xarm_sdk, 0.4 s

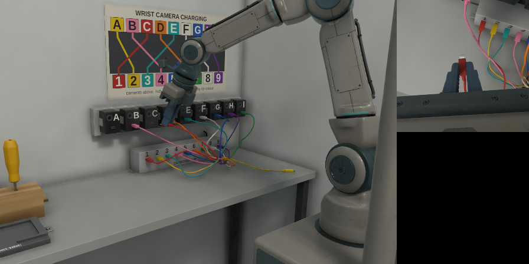R 538 213 206, 39 15 -91, 39 -92 2, 12. Camera -347 766 401, 78 -59 -21, -60 -80 2
arm.set_servo_cartesian([538.4, 212.6, 206.0, 179.0, -24.6, 23.6])
arm.set_gripper_position(90)

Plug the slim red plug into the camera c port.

arm.set_servo_cartesian([621.7, 182.6, 191.8, 178.8, -24.9, 10.1])
arm.set_gripper_position(0)
